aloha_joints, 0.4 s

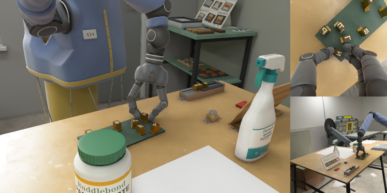R joints 128 24 -128 124 -69 15 -36, 629 -173 37, 4 -25 -97, -81 -57 11, 26, tips 0 -25 176, 15 23 178, -15 23 178. Torso joints 588. Base. Camera 1165 -745 456, -62 67 -41, 72 69 2
[2.227, 0.411, -2.238, 2.168, -1.213, 0.261, -0.627, 0.17, 0.000, -0.025, 0.176, 0.015, 0.023, 0.178, -0.015, 0.023, 0.178, 0.588, 0.000, 0.000, 0.000]

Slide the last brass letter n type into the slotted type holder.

[2.228, 0.411, -2.238, 2.169, -1.213, 0.260, -0.627, 0.11, 0.000, -0.020, 0.176, 0.015, 0.018, 0.178, -0.015, 0.019, 0.178, 0.588, 0.000, 0.000, 0.000]
